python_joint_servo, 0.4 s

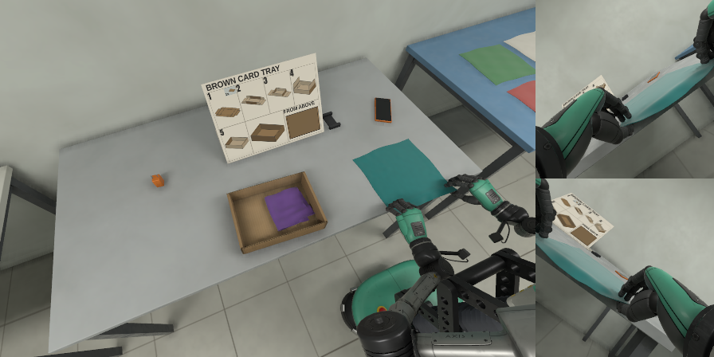R joints 17 53 -83 114 -72 -64 115, 364 -114 809, 70 12 -71, 69 13 71, 7, tips 15 35 124, 21 58 125, 4 58 125, -13 55 122, -28 57 110. L joints 25 53 -91 114 -70 -65 117, 365 103 812, 69 -17 -71, -69 16 -71, 11, tips 15 -32 125, 21 -58 126, 4 -59 125, -12 -57 122, -28 -58 110. Torso joints 314. Base. Camera 203 612 1601, 49 -16 -86, -38 -93 -4
right.servo_j([0.290, 0.923, -1.440, 1.983, -1.263, -1.119, 2.006])
right.gripper.move(0.007)
right.move_thumb(0.015, 0.035, 0.124)
right.move_index(0.021, 0.058, 0.125)
right.move_middle(0.004, 0.058, 0.125)
right.move_ring(-0.013, 0.055, 0.122)
right.move_little(-0.028, 0.057, 0.110)
left.servo_j([0.435, 0.931, -1.587, 1.990, -1.226, -1.134, 2.039])
left.gripper.move(0.011)
left.move_thumb(0.015, -0.032, 0.125)
left.move_index(0.021, -0.058, 0.126)
left.move_middle(0.004, -0.059, 0.125)
left.move_ring(-0.012, -0.057, 0.122)
left.move_little(-0.028, -0.058, 0.110)
torso.move(0.314)
base.move(0.000, 0.000, 0.000)

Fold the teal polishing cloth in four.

right.servo_j([0.283, 0.929, -1.444, 1.988, -1.272, -1.126, 2.009])
right.gripper.move(0.000)
right.move_thumb(0.015, 0.041, 0.124)
right.move_index(0.021, 0.052, 0.125)
right.move_middle(0.004, 0.050, 0.125)
right.move_ring(-0.013, 0.048, 0.122)
right.move_little(-0.027, 0.049, 0.110)
left.servo_j([0.427, 0.936, -1.591, 1.994, -1.236, -1.140, 2.043])
left.gripper.move(0.000)
left.move_thumb(0.015, -0.040, 0.124)
left.move_index(0.021, -0.047, 0.125)
left.move_middle(0.004, -0.051, 0.125)
left.move_ring(-0.012, -0.048, 0.122)
left.move_little(-0.028, -0.049, 0.109)
